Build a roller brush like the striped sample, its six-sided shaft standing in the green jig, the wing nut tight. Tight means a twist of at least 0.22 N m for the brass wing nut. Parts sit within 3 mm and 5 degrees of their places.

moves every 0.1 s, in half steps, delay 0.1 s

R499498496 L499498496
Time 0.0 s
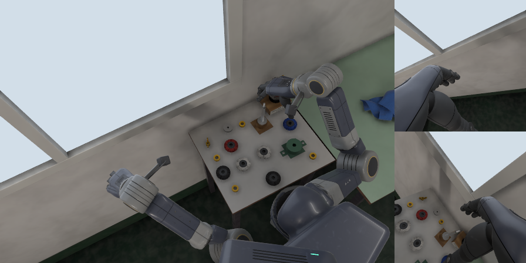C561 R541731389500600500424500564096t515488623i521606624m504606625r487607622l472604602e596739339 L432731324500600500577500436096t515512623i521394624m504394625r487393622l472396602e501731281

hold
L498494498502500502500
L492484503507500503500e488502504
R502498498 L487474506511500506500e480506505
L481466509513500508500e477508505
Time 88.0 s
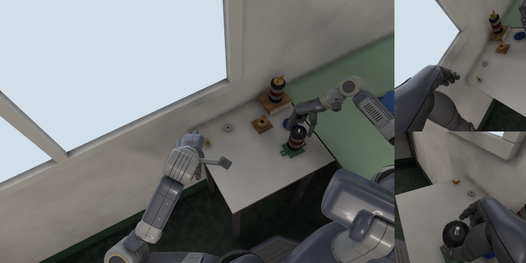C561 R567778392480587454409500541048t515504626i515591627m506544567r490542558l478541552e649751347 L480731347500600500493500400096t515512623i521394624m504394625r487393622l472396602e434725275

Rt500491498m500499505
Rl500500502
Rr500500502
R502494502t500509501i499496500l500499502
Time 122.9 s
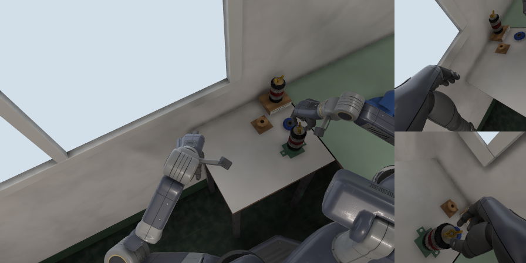C561 R567767391502600500413502550013t515527624i515567626m507543574r490540566l478540559e655740347 L480731347500600500493500400096t515512623i521394624m504394625r487393622l472396602e434725275

R500498498500402502500
R499498496500398502500
R499498496500396502500e456480557
R500498498500398500500
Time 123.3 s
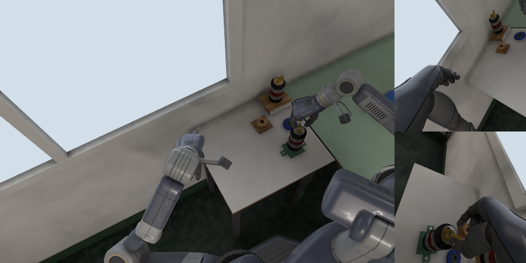C561 R567767390501600500403501476013t515527624i515567626m507543574r490540566l478540559e649738355 L480731347500600500493500400096t515512623i521394624m504394625r487393622l472396602e434725275

R500498498500398500500
R500498498500398500500e432464560
R501498496500398500500e436432560
R501500496500398500500e437402556
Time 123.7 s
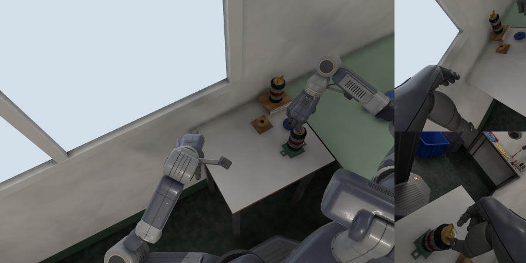C561 R567766391500600500440500420013t515527624i515567626m507543574r490540566l478540559e639733366 L480731347500600500493500400096t515512623i521394624m504394625r487393622l472396602e434725275

R502500498500398500500e434386546
R502498498500398500500e422388535
R500498500500398500500e418398522
R500498500500402500500e427420511
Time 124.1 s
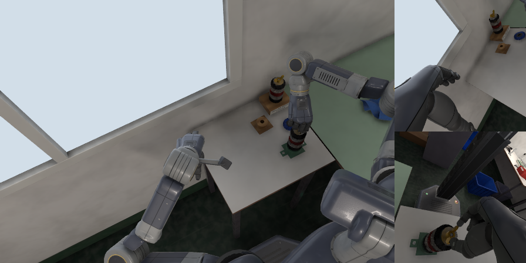C561 R567766390501600500514500401013t515527624i515567626m507543574r490540566l478540559e625710376 L480731347500600500493500400096t515512623i521394624m504394625r487393622l472396602e434725275

R502498498500434500500
R502500498500474500500
hold
hold
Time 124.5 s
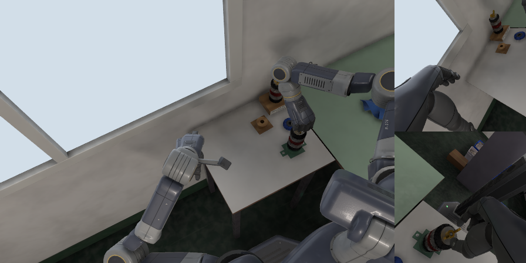C561 R567766390501600500551500414013t515527624i515567626m507543574r490540566l478540559e615700377 L480731347500600500493500400096t515512623i521394624m504394625r487393622l472396602e434725275

R502514498
R502526498500508500500e500514502
R502518498500538502500e514512500
R500506498500568502500e537510493
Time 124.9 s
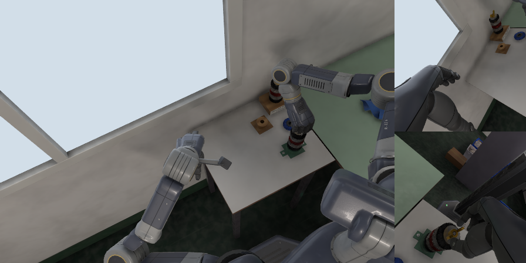C561 R567770390500600500540500408013t515527624i515567626m507543574r490540566l478540559e616702377 L480731347500600500493500400096t515512623i521394624m504394625r487393622l472396602e434725275

R502500498500582500500
R502498498500586500500i499499499e558508484
R498500498500586502500t506501500
R496500499500586502500t511502500i498499499e569502472
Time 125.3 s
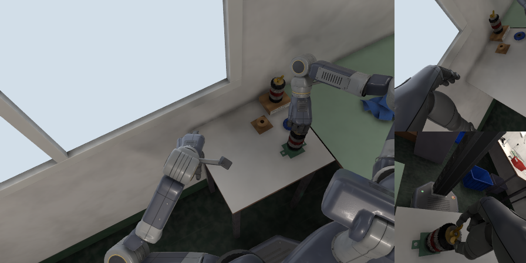C561 R568770390501600500478500402014t505526624i517567625m506543574r490540566l478540559e629703374 L480731347500600500493500400096t515512623i521394624m504394625r487393622l472396602e434725275

R496498499500588502500t514502501
R494498501502582502500t516503501i497499500e564490465
R496498501500552502500t518503501i496499500
R496498503500522502500t520504501
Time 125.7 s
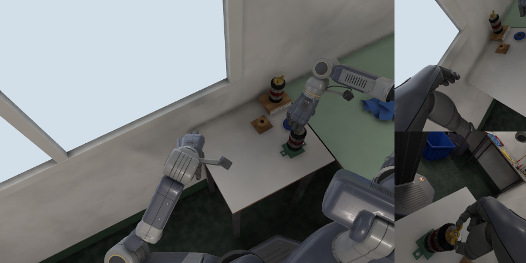C561 R568770390500600500433500426014t504525624i518566626m506543574r490540566l478540559e641702367 L480731347500600500493500400096t515512623i521394624m504394625r487393622l472396602e434725275

Rt522505500i495500499
Rt524505500
R496498503502500500500t526504499i495503499
R496498503502472500500t528504499
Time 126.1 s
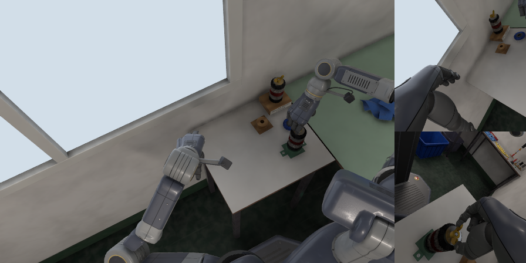C561 R568770390500600499432500427014t505525624i517566625m506543574r490540566l478540559e641702367 L480731347500600500493500400096t515512623i521394624m504394625r487393622l472396602e434725275

R496496503502446502500t528505499i494502500e453504527
R498484500500450502500t526505498i494502500
R500470498500474500500
R499472496502526500500e520484487
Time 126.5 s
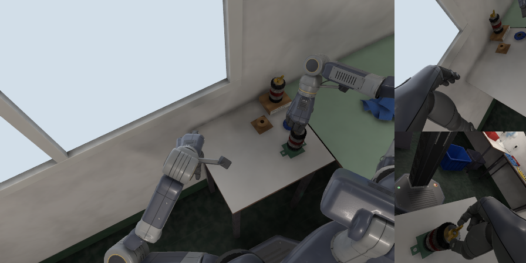C561 R567769391500600500460500408016t516525624i514569626m507543574r490540566l478540559e634703371 L480731347500600500493500400096t515512623i521394624m504394625r487393622l472396602e434725275

R503484495502574500500e560484465
R506498497500594500500t490500501i500495499r500500499e572486453
R502500500500596500500t484502501i501491498m500500497r500500498l501500498
R500500500500596500500t485496502i501497500m499500500r500501500l501500500
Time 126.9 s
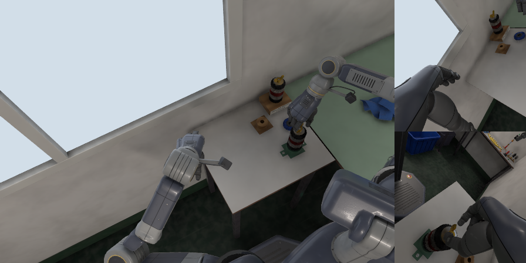C561 R567766390501600500419501441011t527529623i515567625m507543574r490540566l478540559e643699365 L480731346500600500493500400096t515512623i521394624m504394625r487393622l472396602e434725275

R500502498500588502500t492496501i500503501m500500501r500500501
R499514496500554502500i500504501
R500524498
R500518500
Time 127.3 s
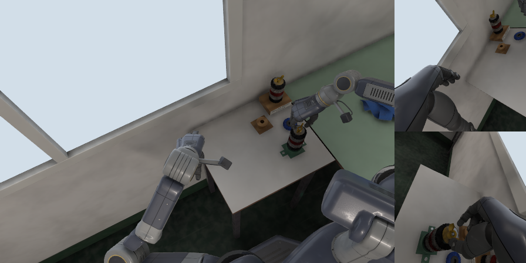C561 R567768390500600500401500489014t516526624i515568626m507543574r490540566l479539559e654695355 L480731347500600500493500400096t515512623i521394624m504394625r487393622l472396602e434725275

R500506500500500500500
hold
hold
hold
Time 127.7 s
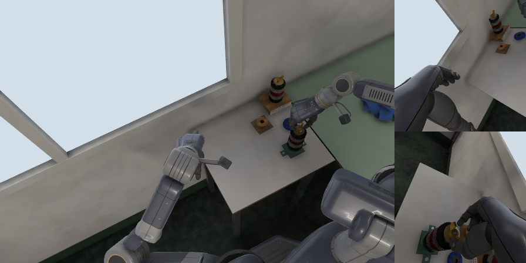C561 R567770391500600500401500489015t515526624i515568626m507543574r490540566l479539559e654696355 L480731347500600500493500400096t515512623i521394624m504394625r487393622l472396602e434725275

hold
R500500498500472500500
R500500498500444500500
R500500498500434500500e463532540
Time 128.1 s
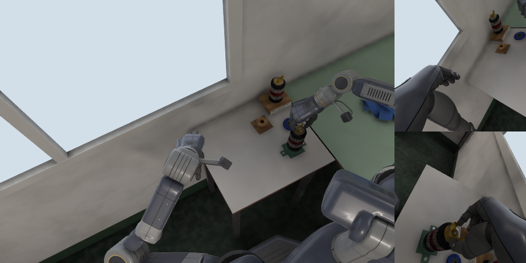C561 R567770390500600500405500469015t515526624i515568626m507543574r490540566l479539559e652701359 L480731347500600500493500400096t515512623i521394624m504394625r487393622l472396602e434725275

R500498498500438500500
R500498498500462500500
R502498498500486500500
Rt499500500
